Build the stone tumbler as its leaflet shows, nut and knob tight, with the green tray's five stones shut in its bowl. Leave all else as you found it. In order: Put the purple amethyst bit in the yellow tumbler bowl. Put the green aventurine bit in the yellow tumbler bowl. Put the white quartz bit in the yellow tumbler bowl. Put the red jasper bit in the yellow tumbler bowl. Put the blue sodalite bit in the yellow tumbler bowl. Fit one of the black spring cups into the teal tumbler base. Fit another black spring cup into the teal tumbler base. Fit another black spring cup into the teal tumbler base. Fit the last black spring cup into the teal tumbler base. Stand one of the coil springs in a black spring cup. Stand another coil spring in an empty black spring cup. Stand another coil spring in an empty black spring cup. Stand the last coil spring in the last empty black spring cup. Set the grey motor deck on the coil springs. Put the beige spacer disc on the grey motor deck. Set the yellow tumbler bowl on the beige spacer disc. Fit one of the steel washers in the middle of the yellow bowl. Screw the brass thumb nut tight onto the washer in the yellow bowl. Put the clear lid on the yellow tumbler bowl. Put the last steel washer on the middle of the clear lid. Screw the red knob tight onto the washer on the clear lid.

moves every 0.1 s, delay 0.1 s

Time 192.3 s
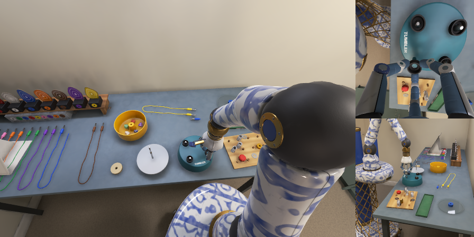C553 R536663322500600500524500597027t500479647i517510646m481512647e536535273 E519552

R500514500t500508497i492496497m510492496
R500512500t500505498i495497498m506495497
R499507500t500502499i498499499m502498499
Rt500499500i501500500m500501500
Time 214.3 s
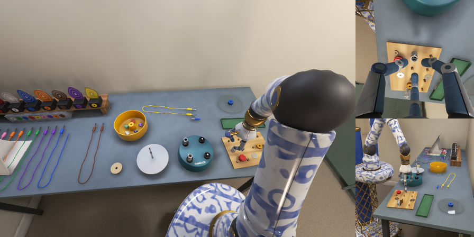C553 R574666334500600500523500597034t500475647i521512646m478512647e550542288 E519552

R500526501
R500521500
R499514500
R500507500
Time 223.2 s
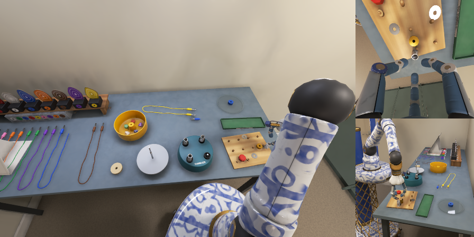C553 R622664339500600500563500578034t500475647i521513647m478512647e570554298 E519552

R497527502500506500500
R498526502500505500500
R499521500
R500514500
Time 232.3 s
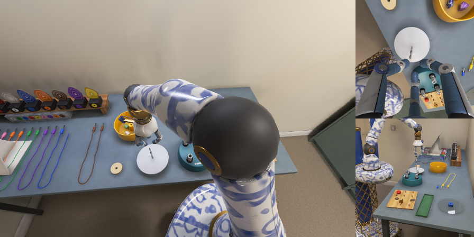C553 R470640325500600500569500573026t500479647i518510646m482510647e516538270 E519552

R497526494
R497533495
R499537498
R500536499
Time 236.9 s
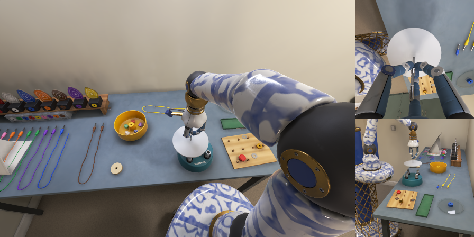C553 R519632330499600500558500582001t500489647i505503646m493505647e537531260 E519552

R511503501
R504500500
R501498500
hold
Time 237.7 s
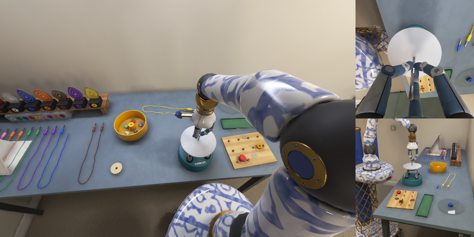C553 R523634331500600500555500583001t500489647i505503646m493505647e538531261 E519552

R500513503496500501500
R500515503496500501500
R500513501
R500510499
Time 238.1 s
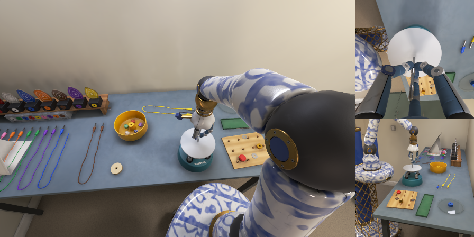C553 R523640331499600496555504583001t500489647i505503646m493505647e535533266 E519552

R500507500i486490489m517485487
R500505500
R500505500
R500504499
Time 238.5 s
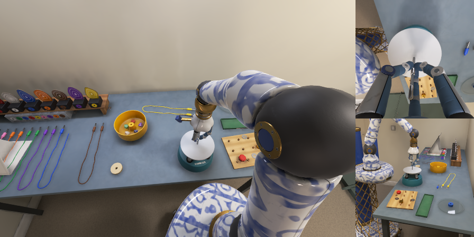C553 R523644331499600496555504583001t500489647i505503646m493504647e534533269 E519552

R500503500
R500501500
R500500500
hold
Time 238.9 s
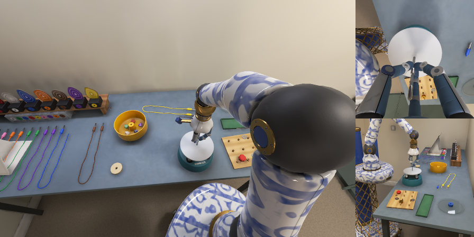C553 R523646331499600496555504583001t500489647i505503646m493504647e533534270 E519552

hold
hold
hold
hold
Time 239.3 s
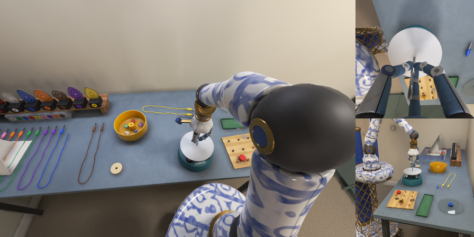C553 R523646331499600496555504583001t500489647i505503646m493504647e533534270 E519552

hold
R500499499t500514493i488492492m515488489
Rt500506497i495497497m506494496
Rt500499500i501500500m499500500
Ri501500500m499500500
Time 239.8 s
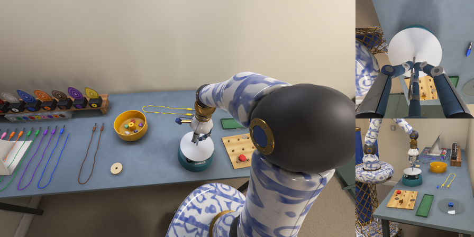C553 R523646331499600496555504583002t500488647i506503646m493505647e533534270 E519552

R500499500t500499500i501501500m498501500
Rt500498499i502501499
Rt500496499i504503499m496502499
Rt500491499i510506500m491505499
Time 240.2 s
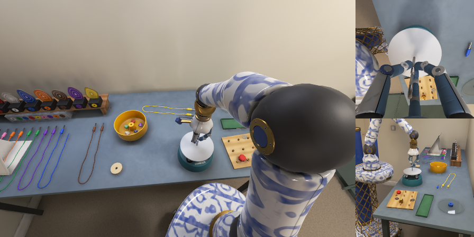C553 R523646331499600496555504583008t500485647i508505645m490506647e533534270 E519552

Rt500493500i510506501
Rt500496500
hold
R500494500
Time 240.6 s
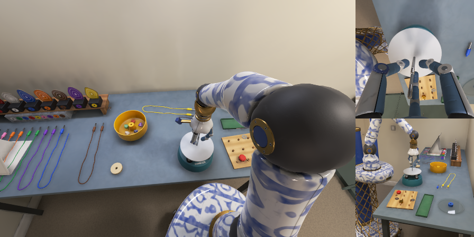C553 R523646331499600496555504583026t500478646i517510646m482511646e533534270 E519552

R501486500
R501476499
R500468499
R500470500
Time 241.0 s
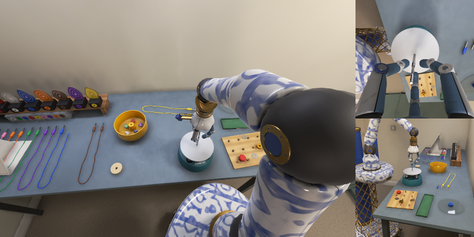C553 R523637331499600496555504583027t500478646i518510646m482511646e536532265 E519552

R500477500
R501487500
hold
hold
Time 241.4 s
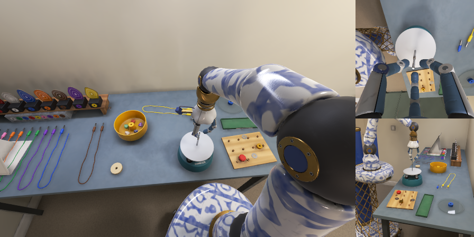C553 R523630331499600496555504583027t500478646i518510646m482511646e537531262 E519552

hold
R500494500
R500487500
R500480500
R500476500
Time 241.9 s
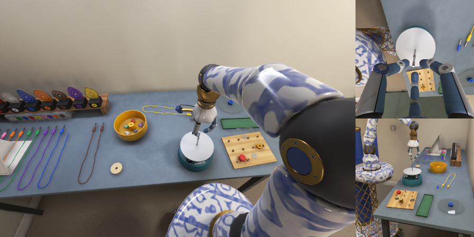C553 R523627331499600496555504583027t500478646i518510646m482511646e538531260 E519552

R500478499
R500484499
R500491500
hold
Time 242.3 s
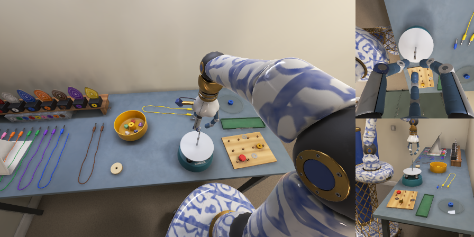C553 R523619331499600496555504583027t500478646i518510646m482511646e540530258 E519552

hold
hold
B503502500
B511507500
B522513500
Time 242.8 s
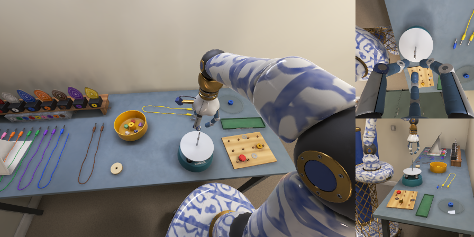C553 R523618332499600496555504583027t500478646i518510646m482511646e539530260 E519552

B529516500
R500501502 B529516501
B522513501
B512507500
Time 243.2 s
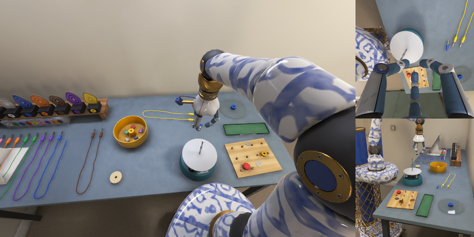C553 R523619331499600496555504583027t500478646i518510646m482511646e539530259 E519552

hold
hold
hold
hold
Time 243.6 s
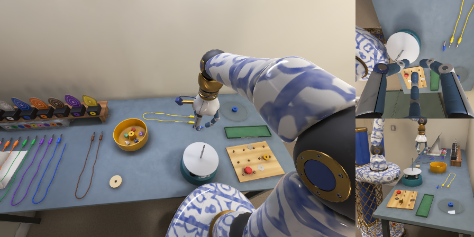C553 R523619331499600496555504583027t500478646i518510646m482511646e540530258 E519552

hold
hold
R492504497
R481510493t500497500i504502500m497501500
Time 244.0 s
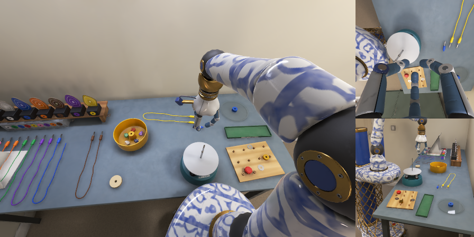C553 R523619331499600496555504583027t500478646i518510646m482511646e539530258 E519552

R468516488t500492500i508505500m492504500
R459519485501500500500t500486500i513507500m488507500
R455521484t500483500i515509500m485509500
R453521483t500487500i512507500m488507500
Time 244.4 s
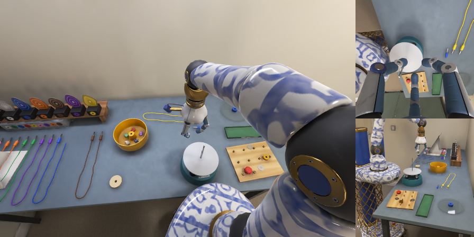C553 R509626326499600496555503583046t500468647i526515646m474515646e536531259 E519552

R452520482
R452519482
R451519482
R451519482501500501500
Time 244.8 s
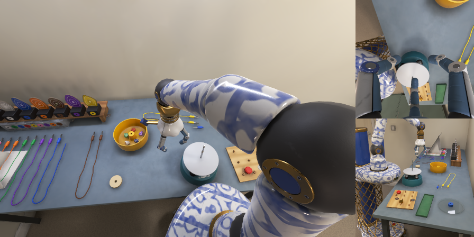C553 R488635319500600497555503583067t500458647i536521647m464521646e528533263 E519552

R451519482
R452518482
R452518483
R452518483501500500500
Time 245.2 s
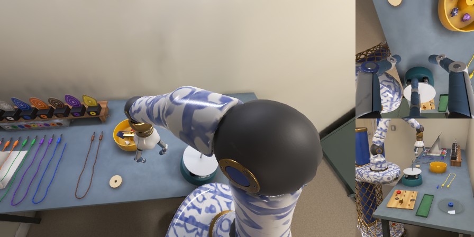C553 R468643311500600497555502583068t500458647i536521646m464521646e517537266 E519552

R452519482
R452519482
R452520482
R453522483e465522499
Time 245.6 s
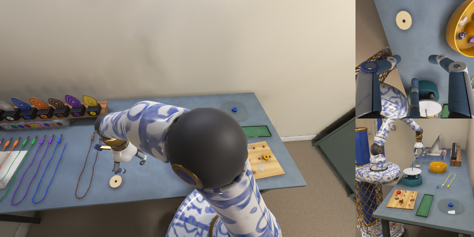C553 R447651304500600498555501583068t500458647i536521646m464521646e503544268 E519552

R455524484501500501500
R459525485
R472522490501500501500
R485518495
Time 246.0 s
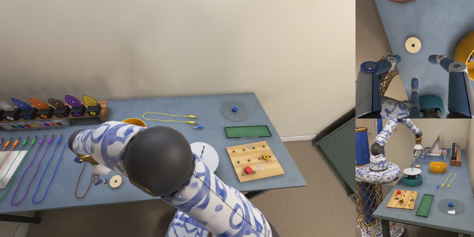C553 R429661297500600499555501583068t500458647i536521646m464521646e489554268 E519552

R495510499501500501500
R499504500
hold
hold
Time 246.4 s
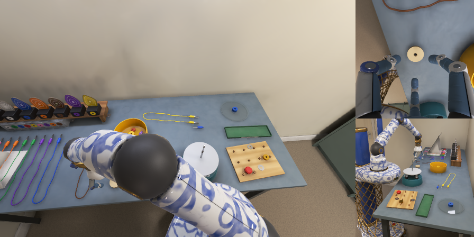C553 R426665296500600500555500583068t500458647i536521646m464521646e488556268 E519552

hold
R500500500
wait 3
R500508501
R500517501
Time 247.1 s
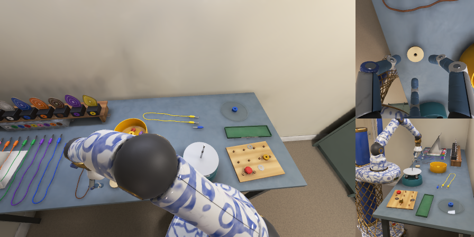C553 R426665296500600500555500583068t500458647i536521646m464521646e487557268 E519552

R500528501
R501535501
R501532501
R501523501
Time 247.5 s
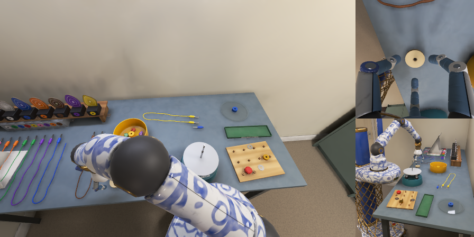C553 R427678297500600500555500583068t500458647i536521646m464521646e483563270 E519552

R500515501
R500511500
R500506500
hold
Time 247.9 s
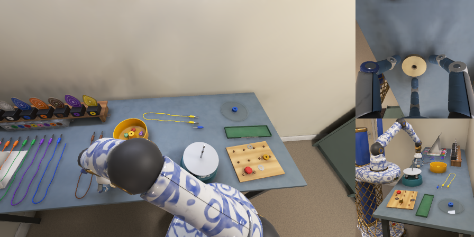C553 R427684297500600500555500583068t500458647i536521646m464521646e481566271 E519552

hold
Rt500503500i498499500m502499500
Rt500505500i496497500m504498500
Rt500505500
Rt500505500i496497500m504498500
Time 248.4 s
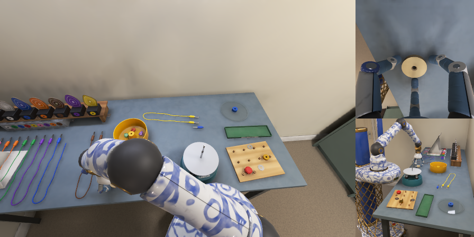C553 R427684297500600500555500583062t500461647i534520647m466520646e481566271 E519552

Rt500505500i496498500m504497500
Rt500505500i496498500m504497500
Rt500505500i496498500m504497500
Rt500500499i499499500m499500500
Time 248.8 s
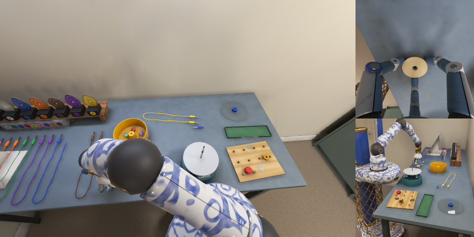C553 R427684297500600500555500583053t500467647i530517647m469518647e481566271 E519552

Rt500503499i496498499m504497499
Rt500507498i491495497m509495497
Rt500510497i488493496m513493496
hold
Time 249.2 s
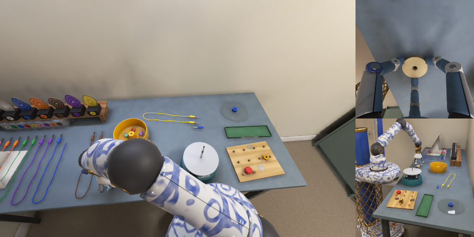C553 R427684297500600500555500583051t500468646i529517646m470517646e481566271 E519552

Rm511493497
Rt500508498
hold
R500498500
R501488500
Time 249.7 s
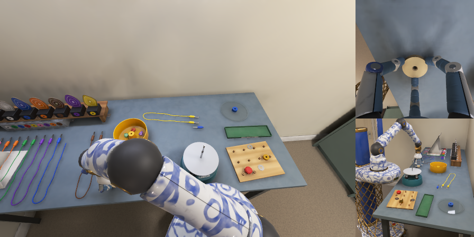C553 R427684297500600500555500583050t500468646i529516646m471517646e481566271 E519552

R502476500
R507462501
R513452503
R522449504
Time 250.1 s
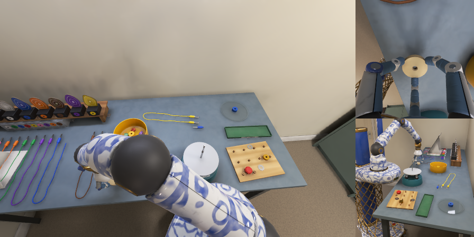C553 R429670297499600500555500583050t500468646i529516646m471517646e488556269 E519552

R529451505
R534455506
R539458507
R544462509
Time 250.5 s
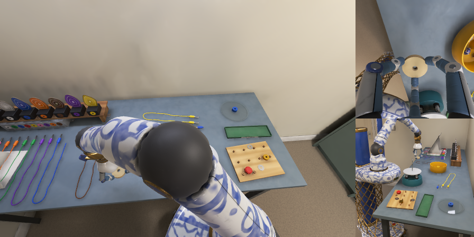C553 R443650300499600500555500583050t500468646i529516646m471517646e503543265 E519552

R546465509
R547469509
R549471509
R551474509
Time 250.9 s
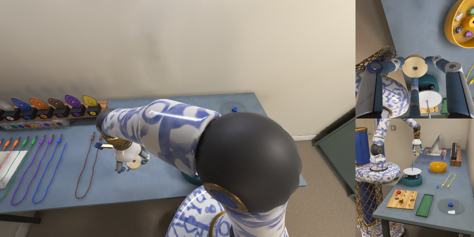C553 R463637304499600500555501583050t500468646i529516646m471517646e520534260 E519552

R552476510
R553478510
R553480510
R554482510
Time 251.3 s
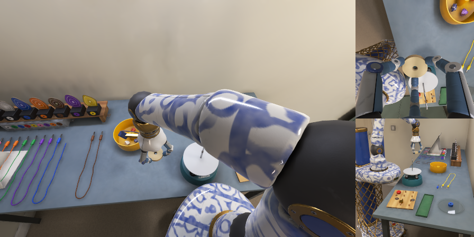C553 R485627308499600500555501583050t500468646i529516646m471517646e535530253 E519552

R555483511
R556485511
R556487511
R556491510
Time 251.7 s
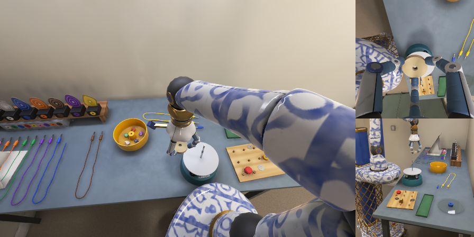C553 R508621312499600500555501583050t500468646i529516646m471517646e546529245 E519552

R553494510
R541499508
R527503505
R514504503
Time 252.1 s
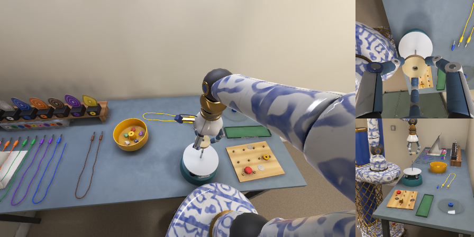C553 R525620315499600499555501583050t500468646i529516646m471517646e550529242 E519552

hold
Ri489495497m510492497
hold
hold
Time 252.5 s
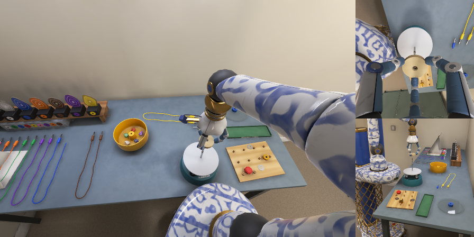C553 R526620315499600500555501583050t500468646i528517646m470517646e550529242 E519552

hold
hold
R499507500
R498514500
R498516500
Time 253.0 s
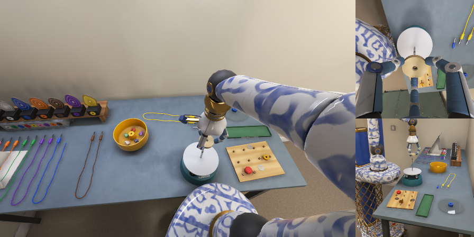C553 R526623315500600500555501583050t500468646i528517646m470516647e549529244 E519552

R499514501
R500513500
R501513500i490494497m511494496
R500517500
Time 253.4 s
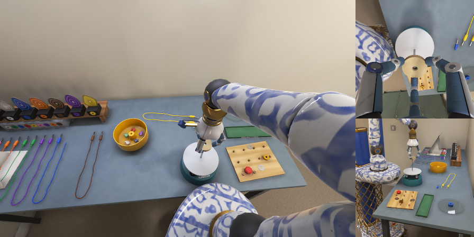C553 R526629315500600499555501583050t500468646i528517646m470516647e547529246 E519552

R500521500
R500524500
R500524500
R500523500
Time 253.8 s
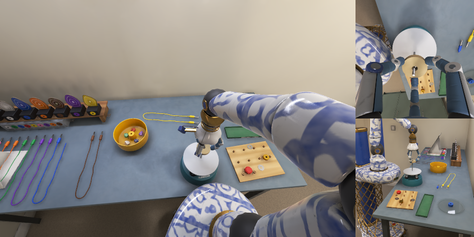C553 R526638315500600499556501583050t500468646i529516646m471517646e543529251 E519552

R500524500
R500523501
R500522500
R500517500
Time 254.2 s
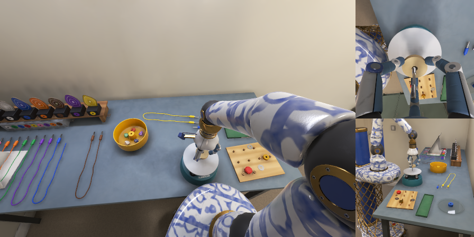C553 R526648315500600499555501583050t500467646i529516646m470517646e539530258 E519552

R500512500t500507499i492496498m508495498
R500506500t500502499i497499499m503498499
Rt500499500i501500500m499500500
Rt500499500i501501500m499501500
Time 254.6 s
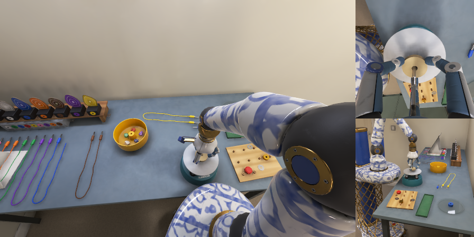C553 R526652315500600500556500583052t500467647i529516646m470517646e538531260 E519552

Rt500498500i502501500m499501500
Rt500498500i502501500m498501500
Rt500495500i504502500m496502500
Ri504502500m497502500
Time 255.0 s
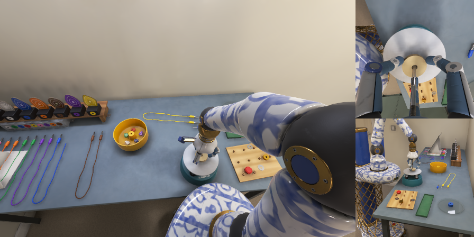C553 R526652315500600500556500583056t500464647i531518647m468518646e538531260 E519552

Ri503502500
hold
hold
hold
R500490500
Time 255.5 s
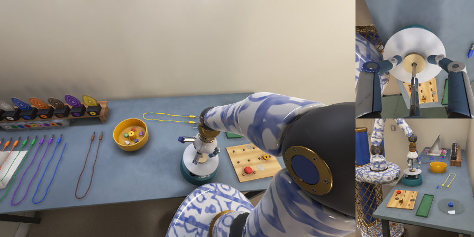C553 R526652315500600500556500583063t500461647i534520647m466520646e538531260 E519552

R500479500
R501471499
R501468499
R500466500
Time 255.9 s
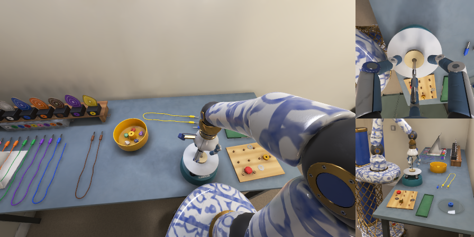C553 R526643315500600500556500583063t500461647i535520647m466520646e543529252 E519552

R500465500
R500466500
R498467501t500503500i497499500m502499500
R485473507t500505500i496498500m504498500
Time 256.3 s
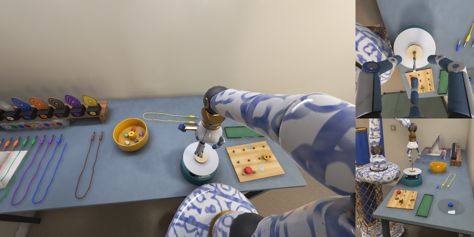C553 R526629315500600500555500583063t500461647i535520647m466520646e547529245 E519552

R470482514t500505500i496498500
R458494520t500505500i496497500m504498500
R452504523t500501500i499499500m501499500
R451512523t500504499i495497499m505497499
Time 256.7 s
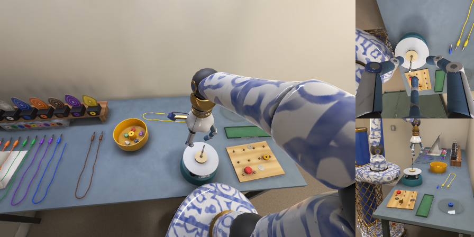C553 R512623322500600499556500583053t500466647i530517647m470517646e540530254 E519552

R451515523t500501500i498499500m501499500e465509530
R452517523t500503499i497499499m502499499
R451518523t500506499i494497499m506497499
R452519523t500499500i500500501m501500500
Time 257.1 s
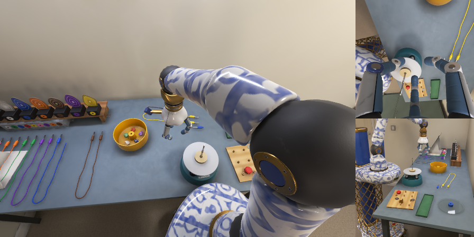C553 R492629331501600499556500583047t500469646i527516646m472516646e525535267 E519552

R452520523t500498501i501501501m500500501
R453521522
R453522522
R453523522i501500500
